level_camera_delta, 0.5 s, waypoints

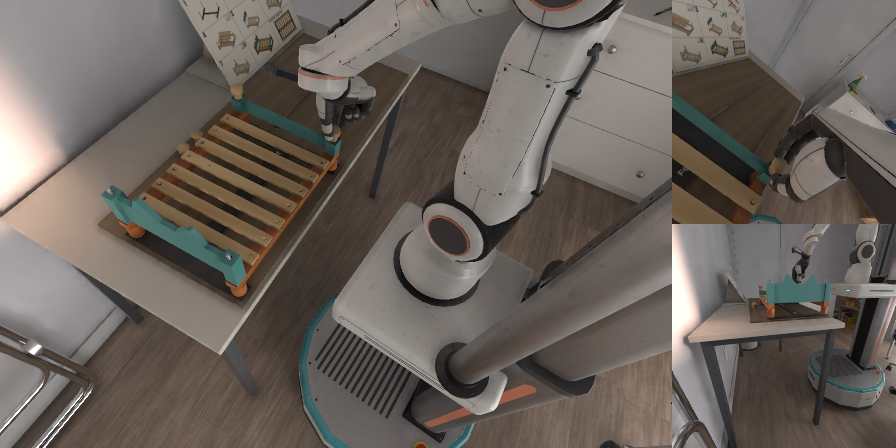R 49 677 709, 0 100 -1, 41 1 91, 27, tips 21 41 177, 34 89 178, 9 89 178, -14 57 94, -30 56 84. Base. Camera 1617, 7 84 54, 100 -8 0

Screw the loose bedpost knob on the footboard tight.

R500499500501550501482t502515496i499493498m500493498r500501497l501501496 B500500500
